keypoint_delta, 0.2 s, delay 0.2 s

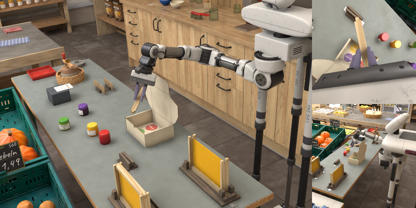R -136 759 1594, -31 91 -28, -94 -26 20, 19. Base. Camera 988, -3 45 89, 100 7 0

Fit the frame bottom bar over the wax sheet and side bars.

R569497408501495492536505475 B500500500
